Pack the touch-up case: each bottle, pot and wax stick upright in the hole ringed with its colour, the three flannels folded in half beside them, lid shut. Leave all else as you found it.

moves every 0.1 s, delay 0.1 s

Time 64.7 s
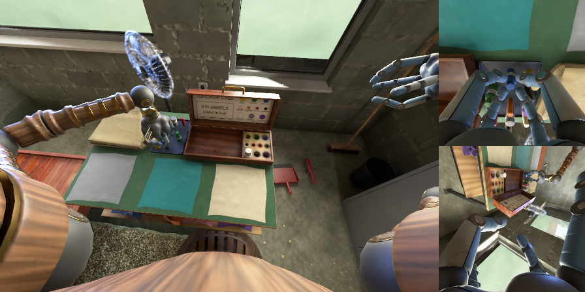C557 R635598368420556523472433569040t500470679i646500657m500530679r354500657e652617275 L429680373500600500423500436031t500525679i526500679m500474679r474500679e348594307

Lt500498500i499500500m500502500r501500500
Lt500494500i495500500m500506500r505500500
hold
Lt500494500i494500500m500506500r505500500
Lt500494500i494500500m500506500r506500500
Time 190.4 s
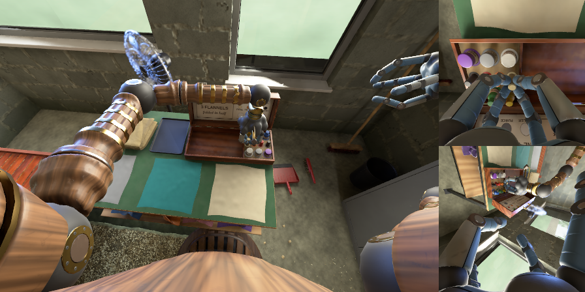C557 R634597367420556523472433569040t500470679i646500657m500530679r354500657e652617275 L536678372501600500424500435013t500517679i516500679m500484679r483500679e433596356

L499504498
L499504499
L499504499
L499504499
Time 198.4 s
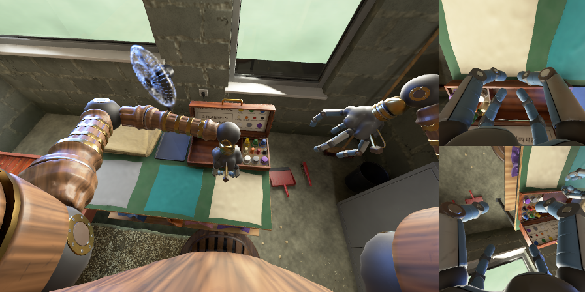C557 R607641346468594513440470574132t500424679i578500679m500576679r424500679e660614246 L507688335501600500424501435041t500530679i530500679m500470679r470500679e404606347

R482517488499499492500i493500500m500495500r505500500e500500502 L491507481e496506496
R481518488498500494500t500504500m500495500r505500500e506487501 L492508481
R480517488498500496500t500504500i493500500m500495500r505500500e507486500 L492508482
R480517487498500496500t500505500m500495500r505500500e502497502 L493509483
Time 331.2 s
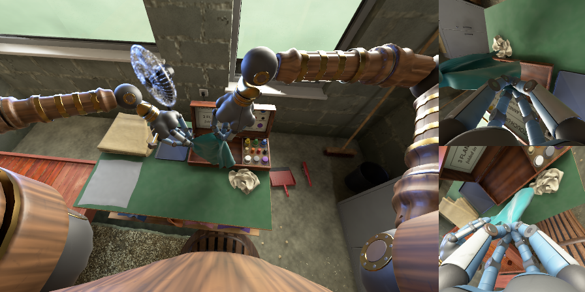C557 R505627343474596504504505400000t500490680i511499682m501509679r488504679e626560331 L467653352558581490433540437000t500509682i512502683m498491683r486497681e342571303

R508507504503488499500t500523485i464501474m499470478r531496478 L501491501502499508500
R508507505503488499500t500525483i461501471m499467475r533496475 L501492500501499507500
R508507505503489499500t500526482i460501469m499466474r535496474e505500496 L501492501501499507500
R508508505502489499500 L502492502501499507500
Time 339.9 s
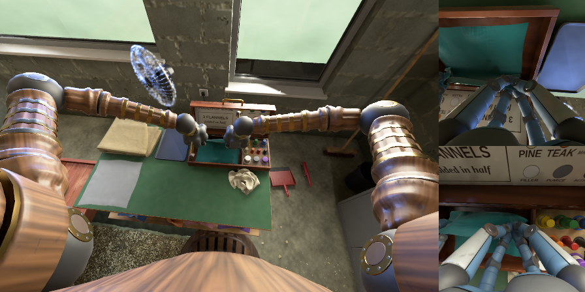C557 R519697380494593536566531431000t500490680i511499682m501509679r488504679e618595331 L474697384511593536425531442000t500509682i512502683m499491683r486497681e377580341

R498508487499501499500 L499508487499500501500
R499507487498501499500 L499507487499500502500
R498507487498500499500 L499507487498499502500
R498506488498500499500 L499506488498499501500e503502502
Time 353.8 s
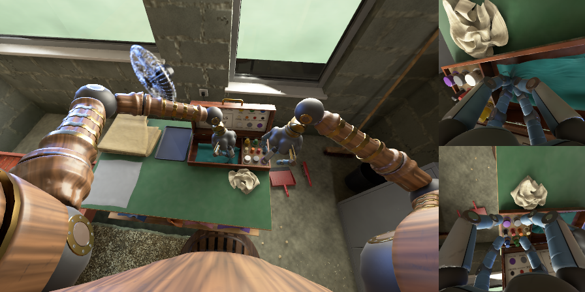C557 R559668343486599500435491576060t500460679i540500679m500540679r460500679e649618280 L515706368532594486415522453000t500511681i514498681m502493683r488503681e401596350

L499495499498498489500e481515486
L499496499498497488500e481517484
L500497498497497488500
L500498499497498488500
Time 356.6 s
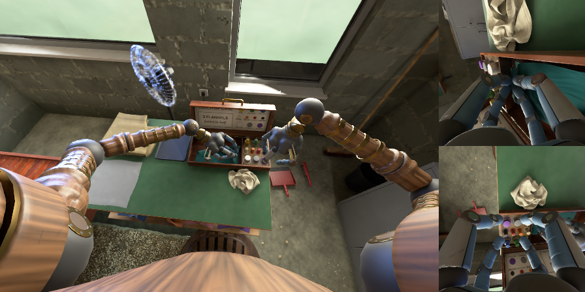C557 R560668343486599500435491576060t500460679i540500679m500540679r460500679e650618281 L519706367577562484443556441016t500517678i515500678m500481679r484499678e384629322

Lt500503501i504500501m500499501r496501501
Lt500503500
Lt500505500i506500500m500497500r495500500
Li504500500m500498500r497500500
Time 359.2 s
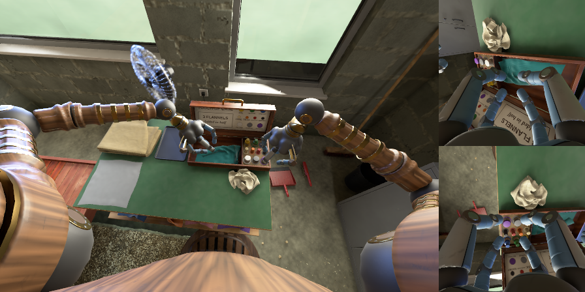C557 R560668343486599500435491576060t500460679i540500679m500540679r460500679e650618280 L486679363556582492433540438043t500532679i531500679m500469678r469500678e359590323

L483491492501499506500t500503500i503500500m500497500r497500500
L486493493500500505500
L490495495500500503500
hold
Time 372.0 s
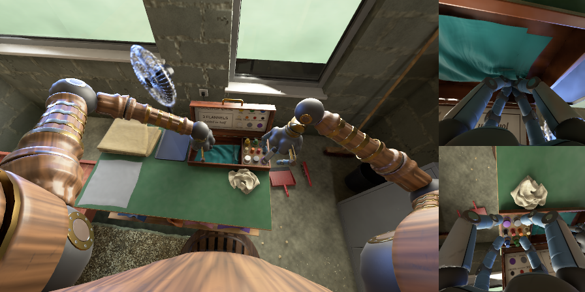C557 R559668343486599500435491576060t500460679i540500679m500540679r460500679e649618280 L477710387498593537434526430000t500508679i510500679m501491679r490499679e392588347

L498500505t500476483
L499500505
L499500504m499537473
L498500504
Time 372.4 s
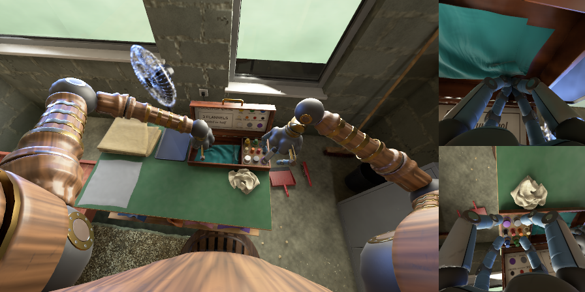C557 R559668343486599500435491576060t500460679i540500679m500540679r460500679e650618280 L476710389498593537434526430000t500508679i510499679m501490679r490499680e392588348

L498500503
hold
L499499499
Lt500477484i465500474m500536473r536501473
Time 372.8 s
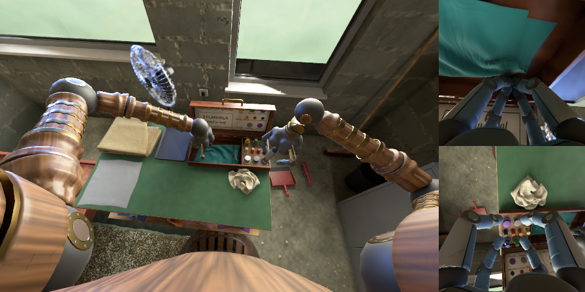C557 R559668343486599500435491576060t500460679i540500679m500540679r460500679e649618280 L476710391498593537434526430000t500508679i510500679m500491680r490499680e392588348

Lt500483488i473500482m500528481r528500481
L499496499t500489493i482499489m501519488r519500488
L500490498t500495496i491500495m501509494r509499494
L499485497t500498498i495500497m501505497r505499497
L499484497r506500497e498487502
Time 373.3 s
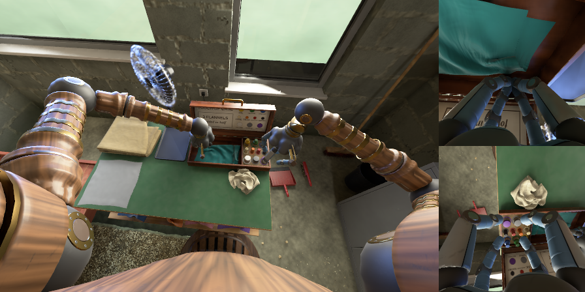C557 R559668343486599500435491576060t500460679i540500679m500540679r460500679e649618280 L476708390498593537434527430000t500509679i511500680m501490680r489499680e391587348

L498482496498501499500m500506496e496485501
L497481495496503497500r506500496e490482498
L494480495496504496500t500498498i495500497m500505497r504500497e485481495
L491480494495505496500t500500499i498500498m500501498r501500498e484479494
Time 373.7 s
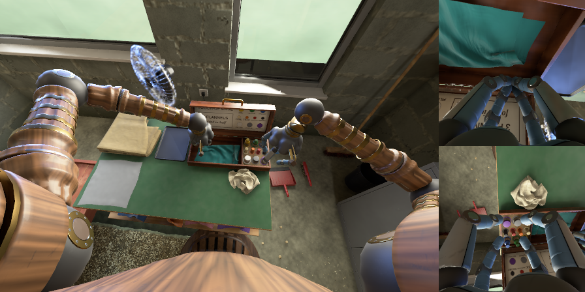C557 R559668343486599500435491576060t500460679i540500679m500540679r460500679e649618280 L476701389500594535433526431002t500511679i512500680m501489680r489499680e388580347

L490481492494505496500t500506499i505500499m500494499r494500499e481479492
L488481491495504495500t500503499i503500499m500496499r497500499e481480490
L487481491495504495500t500507500i507500500m500492500r493500500
L485483490495505496500t500504501i505500501m500495501r496500501
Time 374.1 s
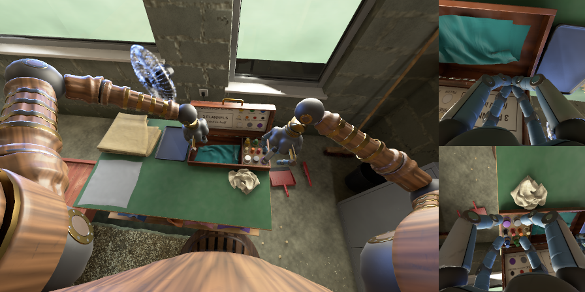C557 R559668343486599500435491576060t500460679i540500679m500540679r460500679e650618280 L472692386509596527430525434009t500515678i515500679m501486678r485499679e380571343

L485486490495505497500t500505500i505500500m500495500r495500500
L485487490495504497500t500503500i503500500r497500500
L486489491496503497500t500502500m500498500
L487491492497502497500
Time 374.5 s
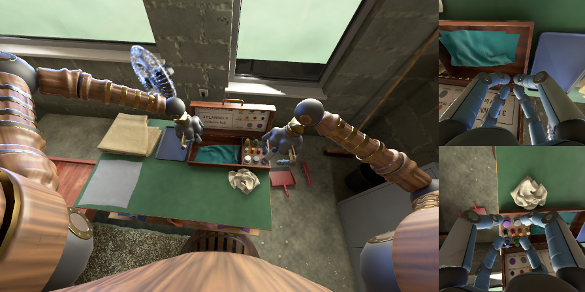C557 R560669343486599500435491576060t500460679i540500679m500540679r460500679e650619280 L467686381515597520426524437020t500520678i520500679m501480679r480500679e372563338

L491494494498502498500
L496497497499501499500m499500500
Li499500500
Lt500499500m500501500r501500500
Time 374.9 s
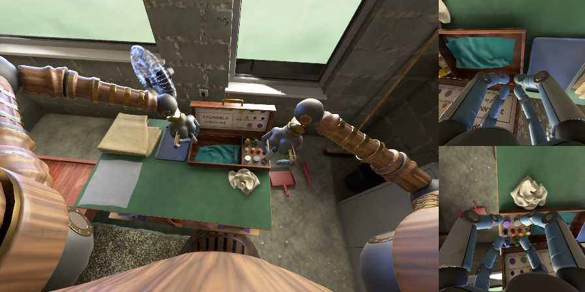C557 R560669343486599500435491576060t500460679i540500679m500540679r460500679e650619280 L463683379519597516425525438022t500521678i521500679m500479679r479500679e368560335

Lm500501500
hold
L500500498i499500499r501500499
L504502496499500501500t500497498i494500497m500505497r506500497
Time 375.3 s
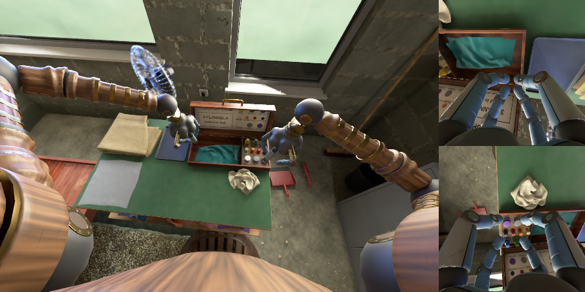C557 R560669343486599500435491576060t500460679i540500679m500540679r460500679e650619280 L463683379519597516426525438020t500520678i520500679m500480679r480500679e367560335

L509503494499500503500t500498500i498500500m500502500r502500500e513500511
L512505493499500503500t500497499i496500498m500505498r505500498e518500514
L515506492498499504500t500502502i503500502m500497502r498500502e519504515
L515508491498499504500t500501500i500499500m500499500r500501500e520507515
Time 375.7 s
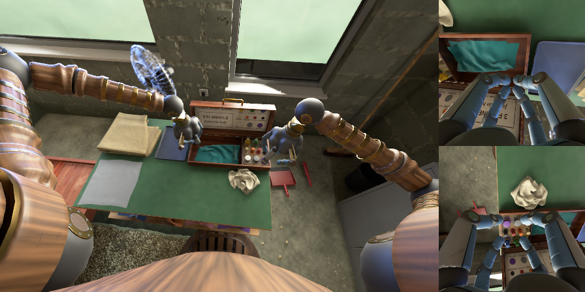C557 R560668343486599500435491576060t500460679i540500679m500540679r460500679e650619280 L468685377515598514425521437014t500517678i516500677m500484677r484500677e372560338

L515510490498500504500t500495497i492500496m500508496r508500496
L516511490498500505500t500497501i498500501m500502501r502500501
L516512491497499505500t500498500i497500499m500503499r503500499
L515513492497499505500t500503502i505500503m500496503r496500503
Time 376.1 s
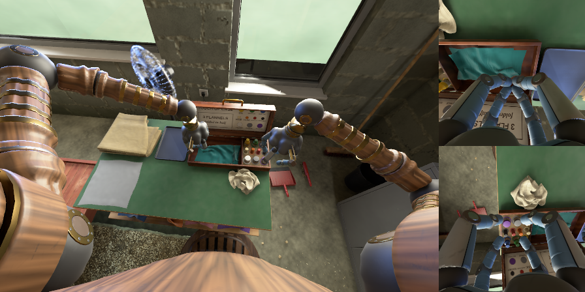C557 R560669343486599500435491576060t500460679i540500679m500540679r460500679e650619280 L475690373508599511424513436010t500515678i514500677m500486677r487500677e382564345

L513514492497500505500t500497500i498500501m500502501r502500501
L511516492498500505500
L509516493498499505500t500496500i496500500m500505500r505500500e527509512
L508516494498499505500t500496500i495500500m500505500r505500500e527510511
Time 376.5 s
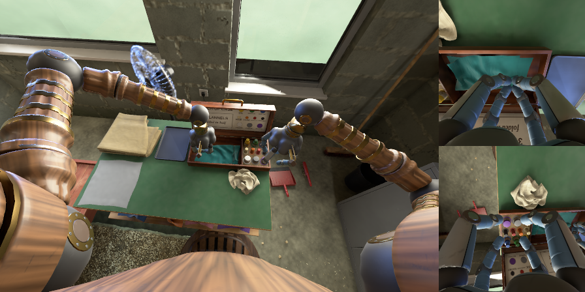C557 R559669343486599500435491576060t500460679i540500679m500540679r460500679e649619280 L481697369500600507424504435007t500513679i514500679m500486679r487500679e392570350

L506516496498500504500t500495500i495500500m500505500r506500500
L505516496t500495500i494500500m500506499r506500499
L503516496t500494500i493500499m500507499
L501516497500500500500t500494497i491500495m500509495r510500495
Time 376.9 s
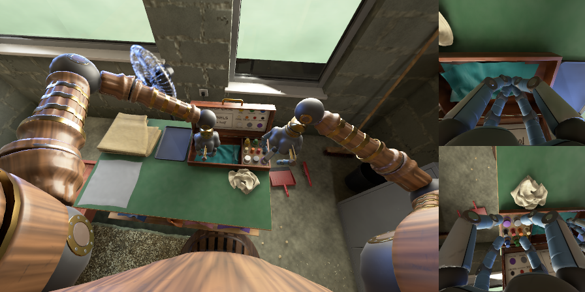C557 R559668343486599500435491576060t500460679i540500679m500540679r460500679e649618280 L483704368495600504424499435004t500512681i512500681m500488681r489500681e400574354

L499514499t500493496i490500495m500510495
L499512499i491500495m500510495r509500495e506508501
L499509499t500493496i490500495m500511495r510500495
Lt500493497
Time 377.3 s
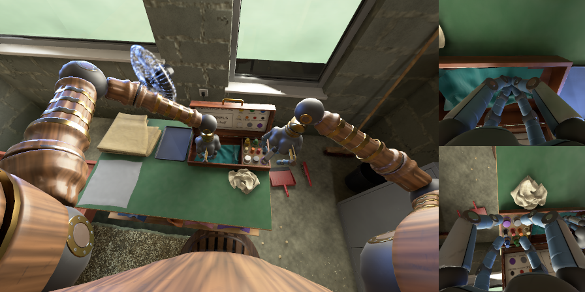C557 R559668343486599500435491576060t500460679i540500679m500540679r460500679e649618280 L484710368495600504424499435002t500511680i511500681m500489681r489500681e403579354

Lt500492496i489500494m500512494r513500495
L499500499t500483490i476500485m500525484r528500487
Lt500475483i464500474m500537474r540500476
Lt500472481i461500471m500540470r544500471
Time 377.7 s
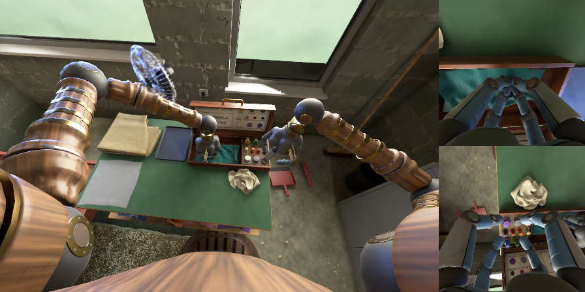C557 R559668343486599500435491576060t500460679i540500679m500540679r460500679e649618280 L484711368495600504424499435001t500510680i510500680m501489681r491500682e403580354

Lr543500469
Li462500471m499539470
hold
L499501499
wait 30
L497501499
L495501499
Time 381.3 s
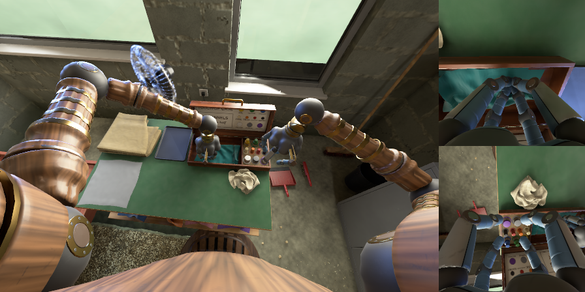C557 R559668343486599500435491576060t500460679i540500679m500540679r460500679e649618280 L484711368495600504424499435000t500510680i510500680m501490681r492500683e403580354

L493501500
L492501500
L492501500
L492501500
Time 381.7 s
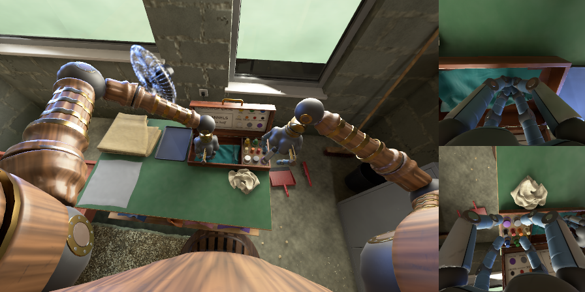C557 R559668343486599500435491576060t500460679i540500679m500540679r460500679e649618281 L482711368495600504424499435000t500510680i510500680m501490681r492499683e401579353

L492501500
L492501501
L492501501
L492501500
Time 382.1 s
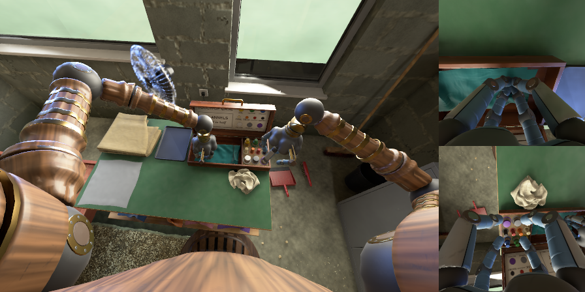C557 R559668343486599500435491576060t500460679i540500679m500540679r460500679e649618281 L479711368495600504424499435000t500510680i510500680m501490681r492499683e399579353

L492501500
L492501500
L492501501
L492501501
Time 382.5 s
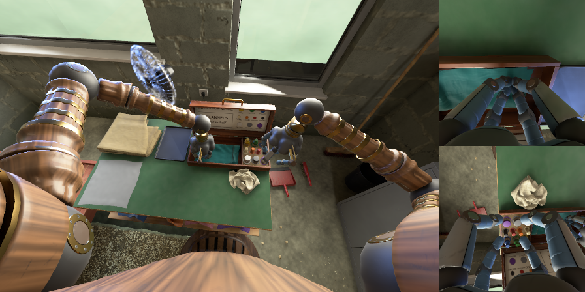C557 R559668343486599500435491576060t500460679i540500679m500540679r460500679e649618281 L477711369495600504424499435000t500510680i510500680m501490681r492499683e397579352

L493501500
hold
hold
hold
L498495500e503494502
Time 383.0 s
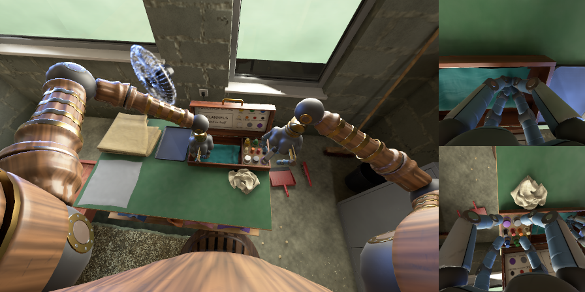C557 R559668343486599500435491576060t500460679i540500679m500540679r460500679e649618281 L475711369495600504424499435000t500510680i510500680m501490681r492499683e396578351

L498489499
L499485499
L499482499500500499500t500473482m499538471r542500470
L497480499499500497500t500480486i471500479m499530478r532500478
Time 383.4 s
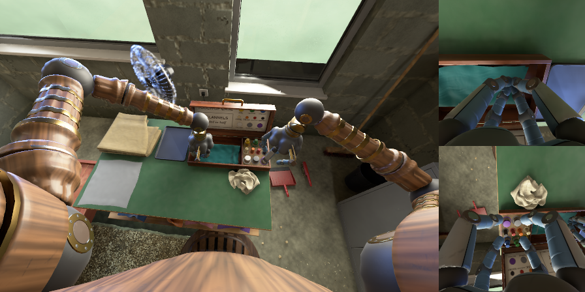C557 R559668343486599500435491576060t500460679i540500679m500540679r460500679e649618280 L475707369495600504424499435000t500510680i510500680m501490681r492500683e395575351

L495480499499500495500t500491494i487500491m499514490r513501490
L493479498499500495500t500505499i504501498m500496498r494501496e482486492
L490479497499500495500t500501499i501501499m500499499r493502500e481483491
L488479497498500494500t500506499i506501499m501494499r492501499
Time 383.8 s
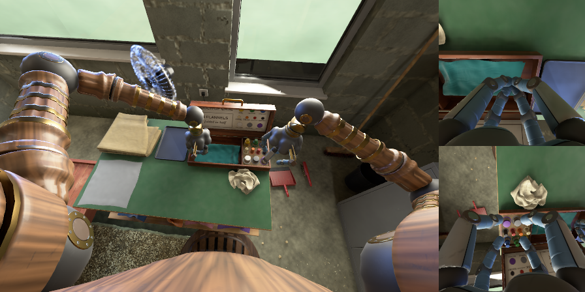C557 R559668343486599500435491576060t500460679i540500679m500540679r460500679e650618280 L474698368501600503424503435003t500511680i511500680m501489680r490500682e388569348

L487480496498500494500t500502500i503501500m501497500r497501499
L484481496499500495500t500507500i507501500m501493500r494500498
L483482495499500495500t500502500i503500500m500497500r498500499
L483484495499500495500t500506500i506499500m499494500r494500500
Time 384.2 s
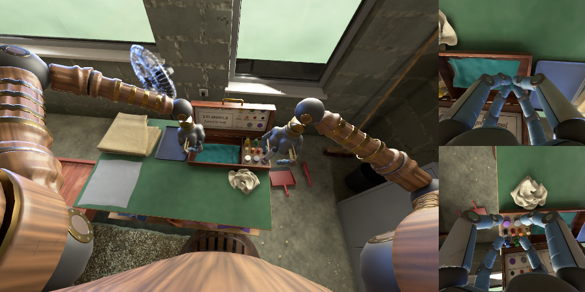C557 R560668343486599500435491576060t500460679i540500679m500540679r460500679e650618280 L468688367509600501425508435013t500516679i516501679m501484679r484501679e377563342

L483486495498500495500t500502500i503499500m499497500r498500500e480490484
L484488496499500496500t500504500i504499500m499496500r496499500
L487491496499500497500
L493495497t500501500
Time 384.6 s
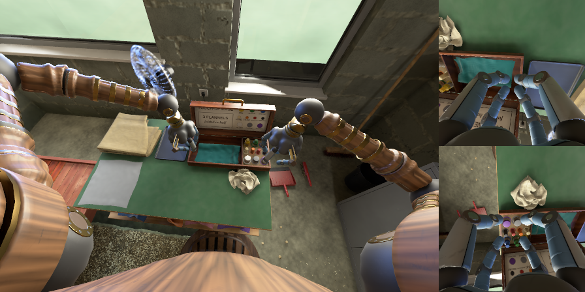C557 R560668343486599500435491576060t500460679i540500679m500540679r460500679e650619280 L462682366516599500425512434022t500521679i521501679m500479679r480501679e367558334

L497498499
hold
hold
hold
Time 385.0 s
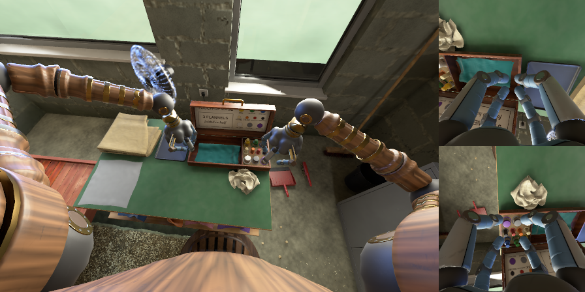C557 R560668343486599500435491576060t500460679i540500679m500540679r460500679e650619280 L460681365517599499426512434024t500522679i522500679m500478679r478500679e365558332

R494499498 L495500498t500501500
R488499497 L491500496i501500500m500499500r499500500
R483499497501500501500 L487500495500500499500
R480499497t500499500i501500500m500501500r499500500 L485499494t500502500i502500500m500498500r498500500
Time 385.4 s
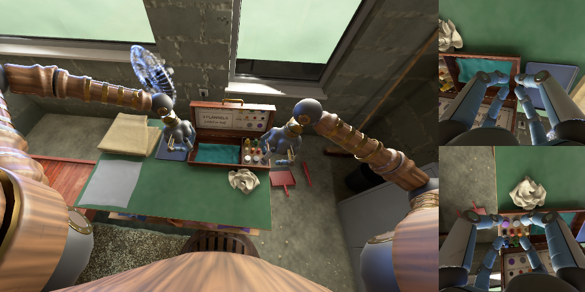C557 R557668343486599500435491576060t500460679i540500679m500540679r460500679e649619282 L458681364517599499426512434025t500523679i522500679m500478679r478500679e364557331

R478499496 L483499493500500499500
R475500496500500501500 L481500493t500502500i503500500m500498500r498500500e489496488
R471500496 L478501492500500499500t500502500m500498500r498500500e488496486
R469500496500500501500t500499500i501500500m500501500r499500500 L477500491t500502500i503500500m500497500r497500500e484497482
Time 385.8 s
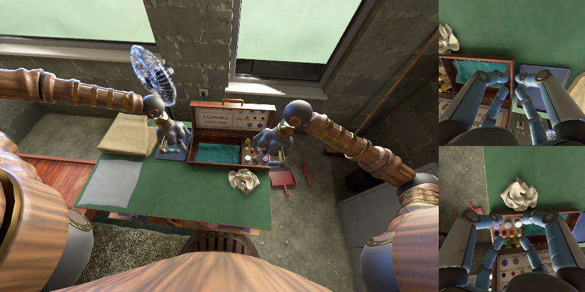C557 R548668342485599501436489576061t500459679i541500679m500541679r459500679e644622287 L452681362518598499426513434029t500525679i524500679m500476679r476500679e358556326

R466500496500500502500 L475500491500500499500t500502500e484497481
R463500495t500499500i501500500 L473500491500500498500t500502500i502500500m500497500r497500500e484496479
R461500495t500499500 L472500491t500503500i503500500m500497500r497500500
R459501495500500502500t500499500i501500500m500501500r499500500 L471501491500500499500
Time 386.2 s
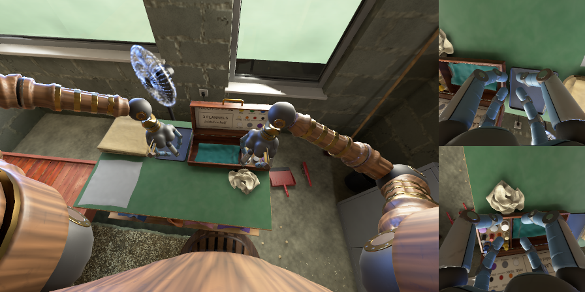C557 R533668341483598501436488576063t500459679i541500679m500541679r459500679e636625296 L441681359520598499426515434034t500527679i527500679m500473679r473500679e351554317

R458501496t500499500i501500500 L469501491499500499500t500503500i503500500m500497500r497500500
R456501496501500502500t500499500i502500500m500502500r498500500e470506524 L469501490499500499500
R454501496501499503500t500499500e468505524 L468501491500500498500t500504500i504500500m500496500r496500500
R453502497t500498500i502500500m500502500r498500500e466507522 L468501492t500502500i503500500m500497500r498500500
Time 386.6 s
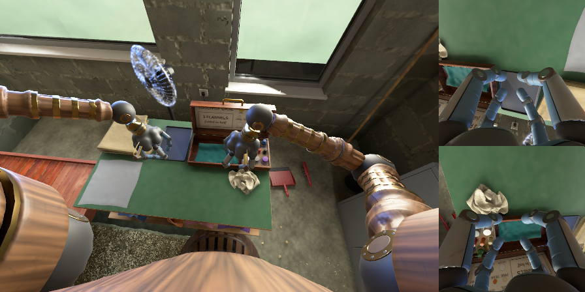C557 R515669339481598501436487576065t500457679i542500679m500542679r458500679e623629308 L428682355522597498426515434041t500530679i530500679m500470679r470500679e344553305

R452502497501500502500e463507522 L467501492500500499500t500504500i505500500m500495500r496500500
R451502498501500503500e462505521 L467501492500500498500t500502500i503500500m500497500
R450502499500500503500i501500500m500501500e461504519 L467502492t500505500i505500500m500496500r495500500
R450502501500500503500t500499500i502500500m500502500r498500500e459503518 L467502492499500499500t500502500i502500500m500498500r497500500
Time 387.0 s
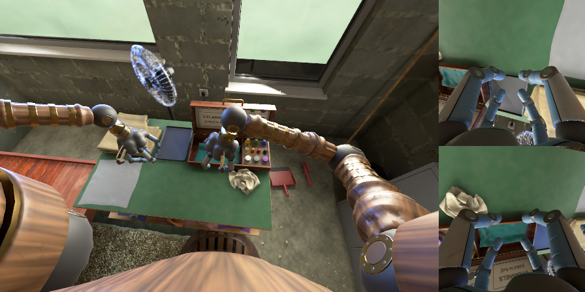C557 R493670338478598501436485575069t500456679i544500679m500544679r456500679e606631318 L414682352525597498427518434049t500534679i534500679m500466679r466500679e338552292

R450503502501500503500e459501516 L467502493499500498500t500505500i505500500m500495500r495500500
R449504502t500498500e458500515 L467502494t500502500i502500500m500497500r497500500
R448505502501500503500i501500500e457499513 L467502495500500499500t500505500i505500500m500495500r495500500
R448506502501500503500t500498500i501500500m500501500r499500500e458499511 L467503495500500499500t500502500i502500500m500498500r498500500
